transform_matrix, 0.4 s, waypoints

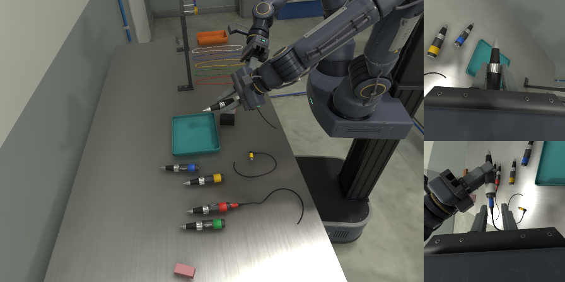R 441 253 1103, 20 81 -55, 36 -58 -73, 26. L 510 351 1076, 75 -12 -66, 39 -72 57, 25. Camera 451 1033 1592, 10 -71 -70, -99 -10 -5
right matrix: 0.911 0.359 0.202 0.441 0.048 -0.580 0.813 0.253 0.409 -0.731 -0.546 1.103; gripper: 0.026
left matrix: 0.541 0.389 0.746 0.510 0.683 -0.721 -0.119 0.351 0.491 0.574 -0.655 1.076; gripper: 0.025

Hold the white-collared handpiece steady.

right matrix: 0.911 0.359 0.203 0.441 0.047 -0.580 0.813 0.257 0.410 -0.731 -0.545 1.099
left matrix: 0.522 0.389 0.759 0.513 0.706 -0.697 -0.129 0.340 0.478 0.603 -0.639 1.079; gripper: 0.000
